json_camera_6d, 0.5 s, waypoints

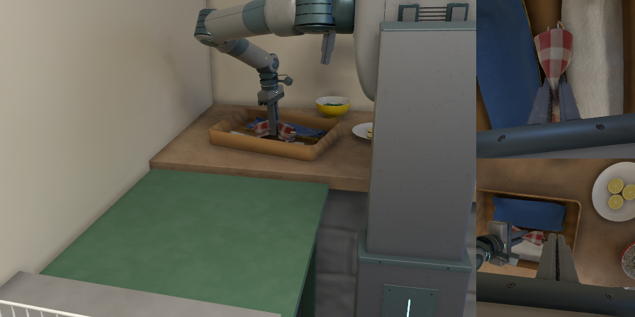R 308 -347 1714, -5 83 55, 85 33 -41, 2. L 142 -104 1844, 14 93 34, -49 37 -79, 10. Base. Camera 694, -4 -92 -39
{"right": {"position": [0.308, -0.347, 1.714], "rotation": [0.524, -0.449, 0.724, 0.850, 0.329, -0.411], "gripper": 0.002}, "left": {"position": [0.142, -0.104, 1.844], "rotation": [0.859, 0.053, -0.509, -0.491, 0.366, -0.791], "gripper": 0.010}, "base": [0.000, 0.000, 0.000]}

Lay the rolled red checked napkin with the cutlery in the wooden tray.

{"right": {"position": [0.308, -0.347, 1.714], "rotation": [0.524, -0.449, 0.724, 0.850, 0.329, -0.411], "gripper": 0.006}, "left": {"position": [0.144, -0.094, 1.852], "rotation": [0.859, 0.053, -0.510, -0.492, 0.366, -0.790], "gripper": 0.008}, "base": [0.000, 0.000, 0.000]}
